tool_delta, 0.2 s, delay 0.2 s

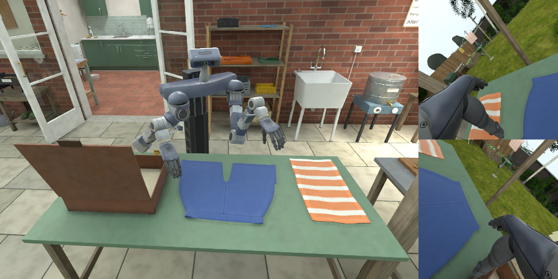R -191 730 921, 0 100 0, 51 0 -86, 96, tips 15 -12 123, 21 106 124, 4 106 125, -13 107 122, -28 104 102. L 308 645 995, 19 96 -21, -34 27 90, 96, tips 15 12 123, 21 -106 124, 4 -106 125, -13 -107 122, -28 -104 102. Base. Camera 1744, -1 52 85, 100 2 0

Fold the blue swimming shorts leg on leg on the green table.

R500500500500500500500 L466494483513487523500 B500500500
